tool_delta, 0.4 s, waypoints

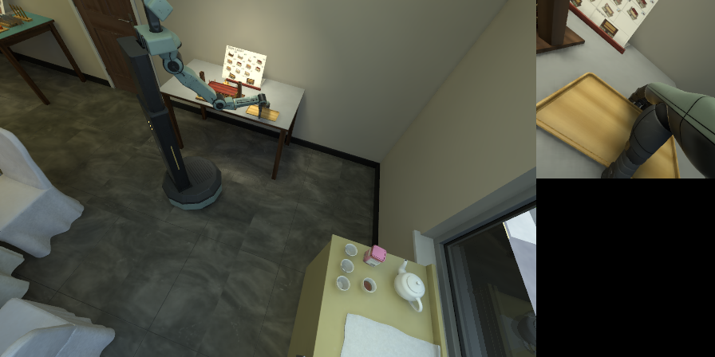R 80 1292 1707, 1 100 3, 30 -3 95, 115, tips 20 -24 141, 27 135 143, 5 134 145, -16 135 141. Base. Camera 1303, 8 80 59, 99 -10 0

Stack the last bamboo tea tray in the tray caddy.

R522491444t499517505i500485505m500492502r500497501 B500500500
